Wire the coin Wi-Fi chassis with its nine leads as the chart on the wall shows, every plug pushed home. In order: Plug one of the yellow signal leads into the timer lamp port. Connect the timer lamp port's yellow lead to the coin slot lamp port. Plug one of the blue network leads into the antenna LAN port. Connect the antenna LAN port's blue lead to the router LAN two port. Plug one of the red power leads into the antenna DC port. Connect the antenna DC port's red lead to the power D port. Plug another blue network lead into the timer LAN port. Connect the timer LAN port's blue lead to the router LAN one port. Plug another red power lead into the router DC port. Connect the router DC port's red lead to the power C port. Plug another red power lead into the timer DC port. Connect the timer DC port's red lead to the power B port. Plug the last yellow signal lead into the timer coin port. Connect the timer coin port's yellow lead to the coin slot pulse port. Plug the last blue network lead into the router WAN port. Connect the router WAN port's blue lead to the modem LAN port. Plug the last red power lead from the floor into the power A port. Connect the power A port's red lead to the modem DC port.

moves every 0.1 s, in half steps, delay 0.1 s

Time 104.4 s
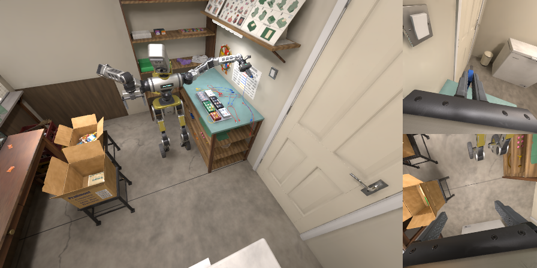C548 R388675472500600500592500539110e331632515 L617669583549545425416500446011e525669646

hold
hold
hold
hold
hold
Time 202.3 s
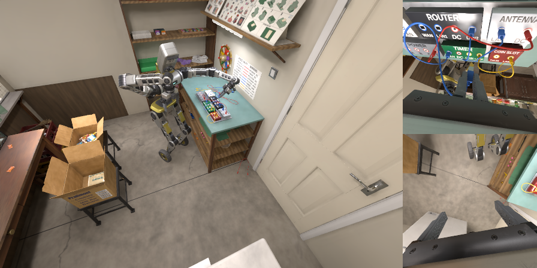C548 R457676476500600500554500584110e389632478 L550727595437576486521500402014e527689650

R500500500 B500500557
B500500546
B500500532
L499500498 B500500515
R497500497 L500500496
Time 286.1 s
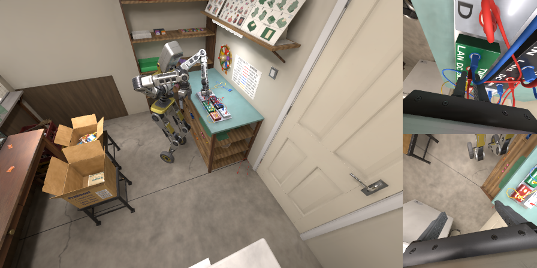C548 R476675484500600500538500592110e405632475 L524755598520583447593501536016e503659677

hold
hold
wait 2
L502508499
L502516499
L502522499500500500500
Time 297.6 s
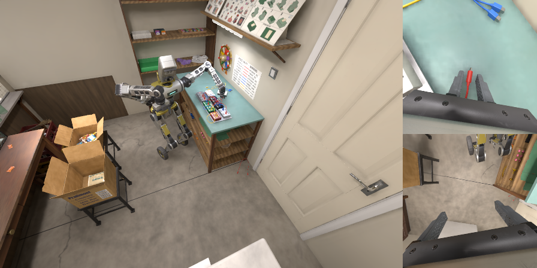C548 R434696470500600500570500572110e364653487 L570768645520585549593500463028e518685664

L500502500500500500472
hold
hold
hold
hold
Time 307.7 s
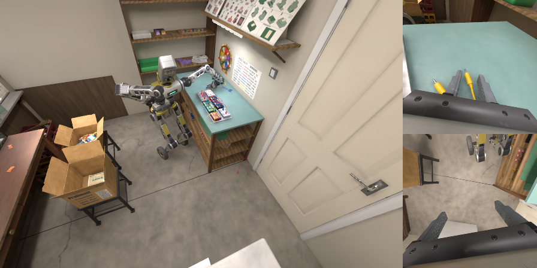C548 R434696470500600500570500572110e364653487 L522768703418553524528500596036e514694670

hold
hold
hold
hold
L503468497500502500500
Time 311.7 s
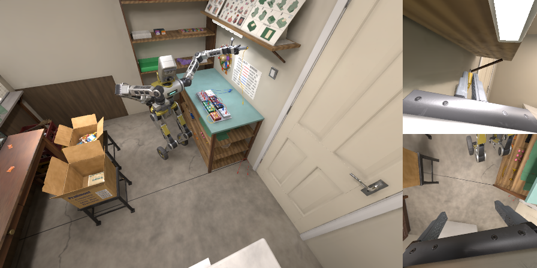C548 R434696470500600500570500572110e364653487 L603621621577468445441500419010e496664670

L500498500499500498500
L500500500
hold
hold
hold
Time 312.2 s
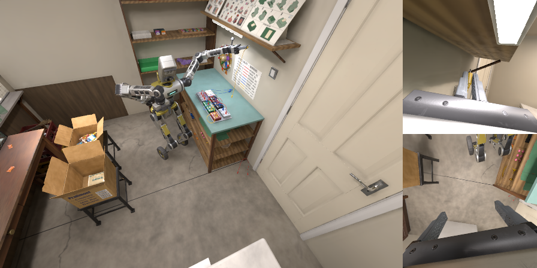C548 R434696470500600500570500572110e364653487 L603620621576467444441500420010e496664670

hold
hold
hold
hold
hold
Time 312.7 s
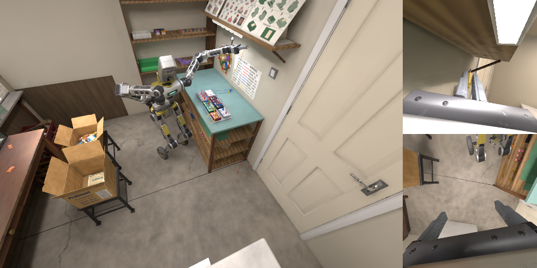C548 R434696470500600500570500572110e364653487 L603620621576467444441500420010e496664670

hold
hold
hold
hold
hold
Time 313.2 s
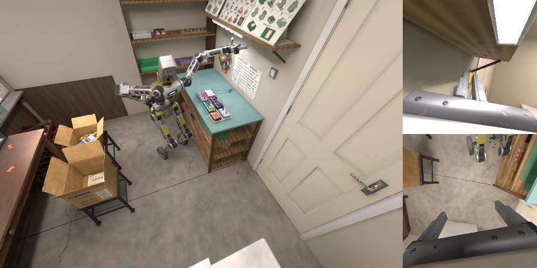C548 R434696470500600500570500572110e364653487 L603620621576467444441500420010e496664670

hold
hold
hold
hold
hold
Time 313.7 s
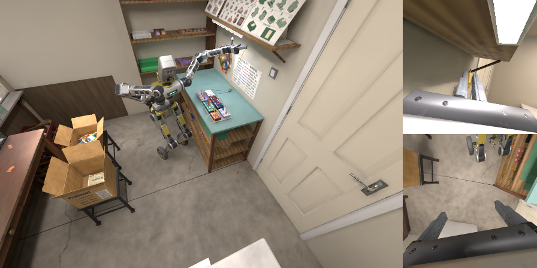C548 R434696470500600500570500572110e364653487 L603620621576467444441500420010e496664670

hold
hold
hold
hold
hold
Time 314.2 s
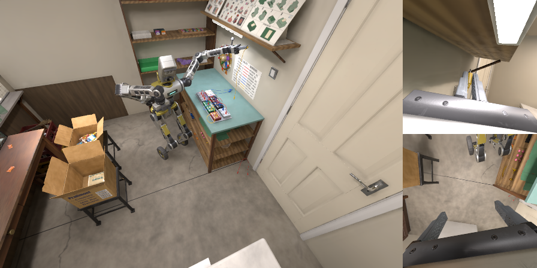C548 R434696470500600500570500572110e364653487 L603620621576467444441500420010e496664670

hold
hold
hold
hold
hold
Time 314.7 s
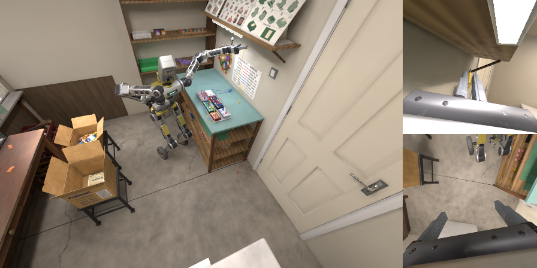C548 R434696470500600500570500572110e364653487 L603620621576467444441500420010e496664670

hold
hold
hold
hold
hold
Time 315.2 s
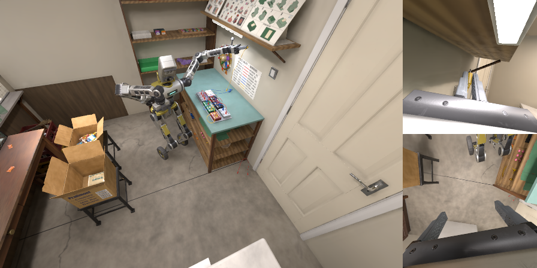C548 R434696470500600500570500572110e364653487 L603620621576467444441500420010e496664670

hold
hold
hold
hold
hold
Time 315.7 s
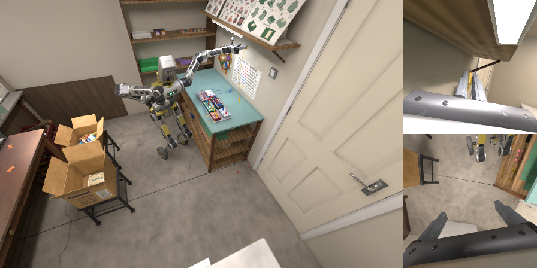C548 R434696470500600500570500572110e364653487 L603620621576467444441500420010e496664670

hold
hold
hold
hold
hold
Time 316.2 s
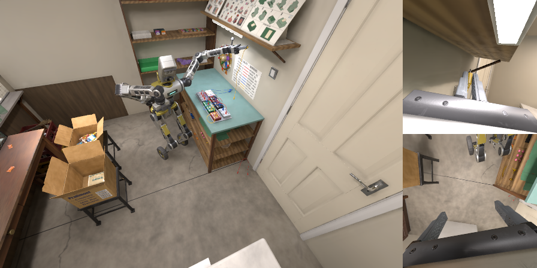C548 R434696470500600500570500572110e364653487 L603620621576467444441500420010e496664670

hold
hold
hold
hold
hold
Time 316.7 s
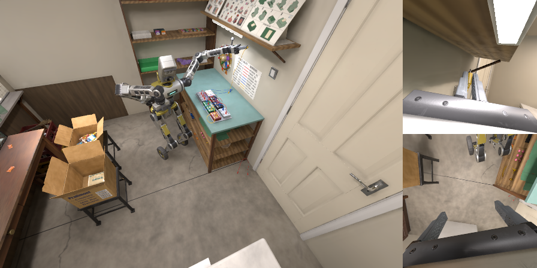C548 R434696470500600500570500572110e364653487 L603620621576467444441500420010e496664670

hold
hold
hold
hold
hold
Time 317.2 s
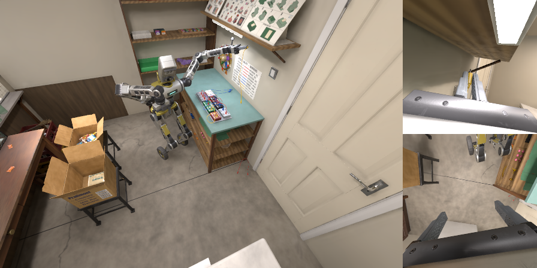C548 R434696470500600500570500572110e364653487 L603620621576467444441500420010e496664670

hold
hold
hold
hold
hold
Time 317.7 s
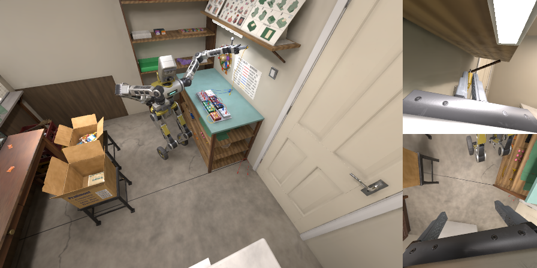C548 R434696470500600500570500572110e364653487 L603620621576467444441500420010e496664670

hold
hold
hold
hold
hold
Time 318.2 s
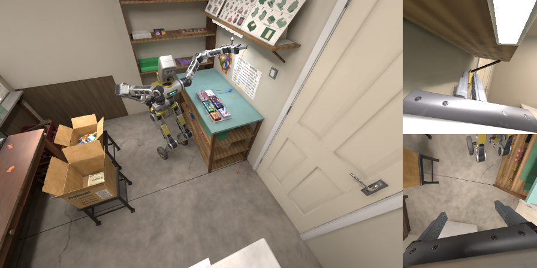C548 R434696470500600500570500572110e364653487 L603620621576467444441500420010e496664670

hold
hold
hold
hold
hold
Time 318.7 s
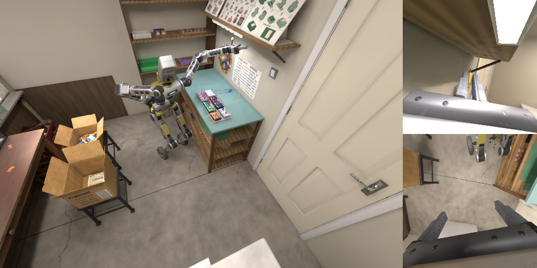C548 R434696470500600500570500572110e364653487 L603620621576467444441500420010e496664670

hold
hold
hold
hold
hold
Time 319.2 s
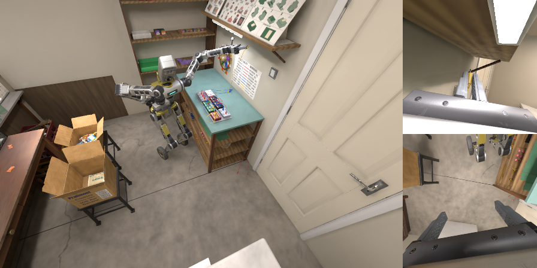C548 R434696470500600500570500572110e364653487 L603620621576467444441500420010e496664670

hold
hold
hold
hold
hold
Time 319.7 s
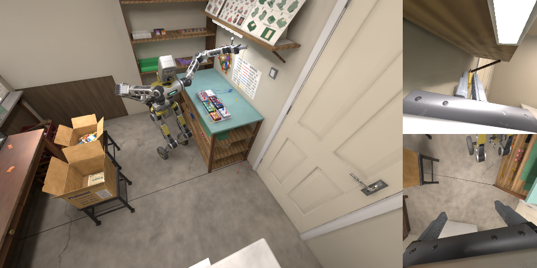C548 R434696470500600500570500572110e364653487 L603620621576467444441500420010e496664670

hold
hold
hold
hold
hold
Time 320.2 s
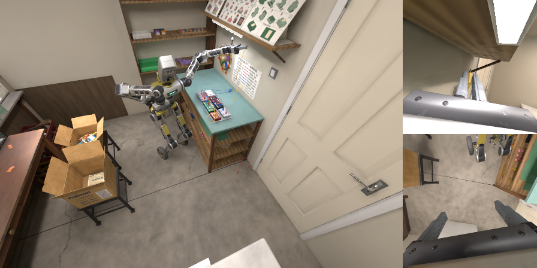C548 R434696470500600500570500572110e364653487 L603620621576467444441500420010e496664670

hold
hold
hold
hold
hold
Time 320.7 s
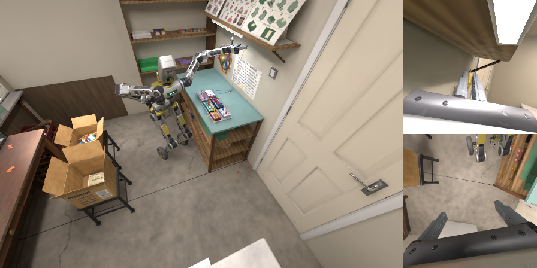C548 R434696470500600500570500572110e364653487 L603620621576467444441500420010e496664670

hold
hold
hold
hold
hold
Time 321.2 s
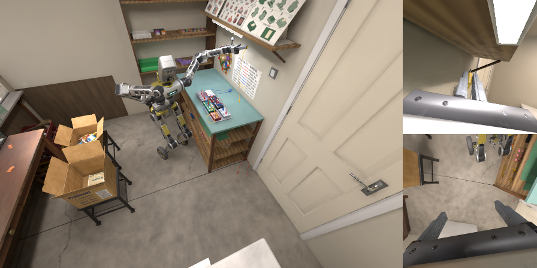C548 R434696470500600500570500572110e364653487 L603620621576467444441500420010e496664670

hold
hold
hold
hold
hold
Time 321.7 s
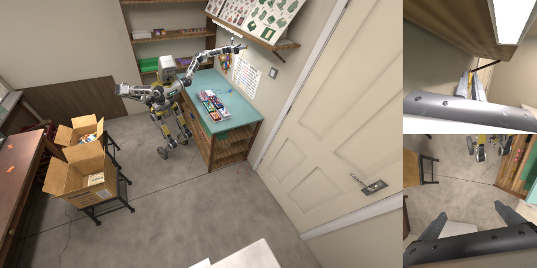C548 R434696470500600500570500572110e364653487 L603620621576467444441500420010e496664670

hold
hold
hold
hold
hold
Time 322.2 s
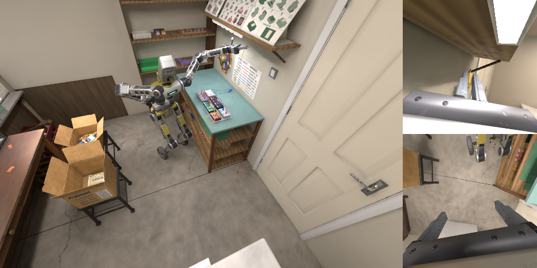C548 R434696470500600500570500572110e364653487 L603620621576467444441500420010e496664670

hold
hold
hold
hold
hold
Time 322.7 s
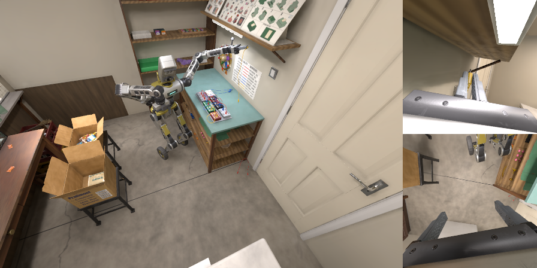C548 R434696470500600500570500572110e364653487 L603620621576467444441500420010e496664670

hold
hold
hold
hold
hold
